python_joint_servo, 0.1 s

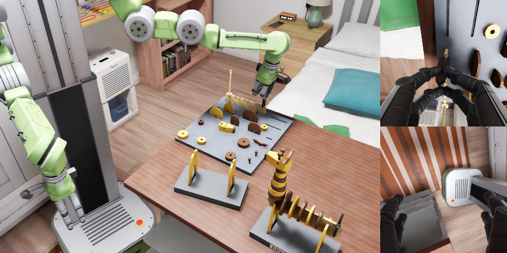R joints 3 -33 89 32 136 127 -48, 395 -193 90, -23 0 -97, -97 1 23, 126, tips 18 -74 147, 18 74 147, -18 74 147, -18 -74 147. L joints 47 28 46 12 24 -112 93, 402 647 110, -23 7 -97, 22 -97 -12, 1, tips 18 6 146, 18 -11 148, -18 -5 145, -18 5 145. Torso joints 811. Base. Camera 1124 -289 855, -62 48 -62, 63 77 -3
right.servo_j([0.059, -0.583, 1.560, 0.565, 2.368, 2.214, -0.839])
right.gripper.move(0.126)
right.move_thumb(0.018, -0.074, 0.147)
right.move_index(0.018, 0.074, 0.147)
right.move_middle(-0.018, 0.074, 0.147)
right.move_ring(-0.018, -0.074, 0.147)
left.servo_j([0.823, 0.495, 0.811, 0.208, 0.413, -1.957, 1.627])
left.gripper.move(0.001)
left.move_thumb(0.018, 0.006, 0.146)
left.move_index(0.018, -0.011, 0.148)
left.move_middle(-0.018, -0.005, 0.145)
left.move_ring(-0.018, 0.005, 0.145)
torso.move(0.811)
base.move(0.000, 0.000, 0.000)

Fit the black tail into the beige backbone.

right.servo_j([0.059, -0.582, 1.560, 0.564, 2.367, 2.215, -0.840])
right.move_ring(-0.018, -0.073, 0.147)
left.servo_j([0.823, 0.503, 0.785, 0.211, 0.404, -1.938, 1.621])
left.gripper.move(0.000)
left.move_thumb(0.018, -0.013, 0.136)
left.move_index(0.018, 0.022, 0.130)
left.move_middle(-0.018, 0.019, 0.131)
left.move_ring(-0.018, -0.018, 0.131)
